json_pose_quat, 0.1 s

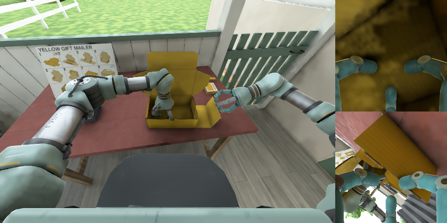R 510 -247 95, 3 83 -55, -97 -10 -21, 34, tips 0 -27 132, 17 12 131, -23 13 133. L 514 15 2, 1 -3 -100, -1 100 -3, 47, tips 0 30 132, 28 -16 133, -28 -16 133. Base. Head 0 49. Camera 98 2 513, 66 0 -75, 0 -100 0
{"right": {"position": [0.510, -0.247, 0.095], "rotation": [0.379, -0.685, 0.555, 0.281], "gripper": 0.034, "thumb": [0.000, -0.027, 0.132], "index": [0.017, 0.012, 0.131], "middle": [-0.023, 0.013, 0.133]}, "left": {"position": [0.514, 0.015, 0.002], "rotation": [0.003, -0.003, 1.000, -0.014], "gripper": 0.047, "thumb": [0.000, 0.030, 0.132], "index": [0.028, -0.016, 0.133], "middle": [-0.028, -0.016, 0.133]}, "base": [0.000, 0.000, 0.000], "head": [0.000, 0.851]}

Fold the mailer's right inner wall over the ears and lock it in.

{"right": {"position": [0.510, -0.244, 0.095], "rotation": [0.383, -0.682, 0.554, 0.284], "gripper": 0.038, "index": [0.024, 0.015, 0.134], "middle": [-0.024, 0.013, 0.133]}, "left": {"position": [0.513, 0.015, -0.005], "rotation": [0.003, -0.004, 1.000, -0.013], "gripper": 0.052, "thumb": [0.000, 0.032, 0.134], "index": [0.031, -0.021, 0.136], "middle": [-0.028, -0.017, 0.133]}, "head": [0.000, 0.849]}
